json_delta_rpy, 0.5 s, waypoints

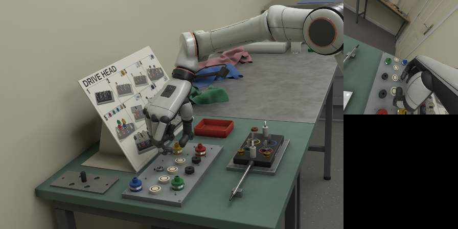R 624 -267 61, -1 -1 -100, 59 80 -1, 16, tips 24 40 155, 25 93 157, 9 62 105, -14 57 94, -30 56 84. Base. Camera 444 875 599, 15 -93 -35, -99 -12 -9

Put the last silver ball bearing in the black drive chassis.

{"arm": {"position": {"x": 47.5, "y": 24.8, "z": -9.6}, "rotation": {"roll": -0.1, "pitch": -0.4, "yaw": 8.7}, "thumb": {"thumb_x": 0.1, "thumb_y": 0.1, "thumb_z": 0.0}, "index": {"index_x": 0.0, "index_y": -0.1, "index_z": -0.1}, "middle": {"middle_x": 0.0, "middle_y": 0.0, "middle_z": -0.8}, "ring": {"ring_x": 0.0, "ring_y": 0.1, "ring_z": -0.1}, "little": {"little_x": -0.4, "little_y": 0.2, "little_z": -0.3}}, "base": {"forward": -0.1, "left": -0.1, "turn_left": 0.0}}
